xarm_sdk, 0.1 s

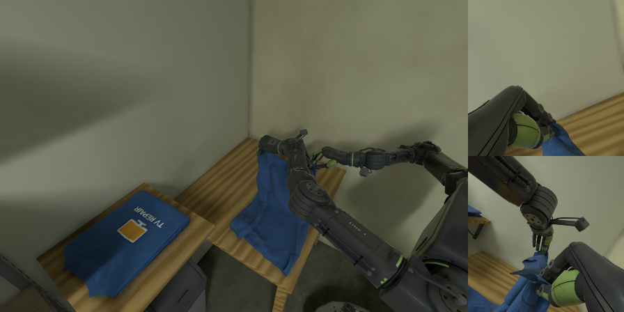R 510 -107 1125, 55 33 -77, 76 20 62, 1, tips 14 37 125, 21 52 126, 4 54 126, -12 47 122, -28 49 109. L 737 -51 1123, 48 -23 -85, -87 -23 -43, 0, tips 14 -40 125, 22 -52 126, 5 -50 125, -13 -47 121, -28 -49 109. Base. Camera 173 623 1745, 61 -52 -60, -66 -75 -2
right.set_servo_cartesian([510.5, -106.7, 1125.4, 141.0, -8.1, 111.1])
right.set_gripper_position(10)
right.move_thumb(13.9, 36.7, 125.4)
right.move_index(21.2, 51.7, 126.1)
right.move_middle(3.9, 53.8, 126.0)
right.move_ring(-12.4, 47.3, 122.0)
right.move_little(-28.0, 49.2, 109.5)
left.set_servo_cartesian([736.6, -50.9, 1123.1, -152.9, -17.9, -84.2])
left.set_gripper_position(0)
left.move_thumb(14.3, -40.4, 124.9)
left.move_index(22.4, -51.8, 126.1)
left.move_middle(4.7, -49.6, 125.0)
left.move_ring(-12.8, -46.7, 121.2)
left.move_little(-27.8, -49.1, 109.5)
base.move(0.0, 0.0, 0.0)

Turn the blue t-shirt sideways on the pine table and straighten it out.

right.set_servo_cartesian([508.1, -98.7, 1125.2, 141.0, -8.2, 111.6])
right.set_gripper_position(0)
right.move_thumb(18.4, 71.4, 108.9)
right.move_index(19.3, 31.9, 117.1)
right.move_middle(4.7, 43.6, 120.8)
right.move_ring(-12.4, 47.9, 121.9)
right.move_little(-27.7, 49.6, 109.5)
left.set_servo_cartesian([733.5, -40.4, 1123.6, -152.9, -17.8, -83.7])
left.move_thumb(19.2, -72.6, 109.5)
left.move_index(18.8, -31.8, 117.4)
left.move_middle(4.9, -42.1, 121.2)
left.move_little(-27.8, -49.0, 109.5)
base.move(2.2, -1.8, -0.5)
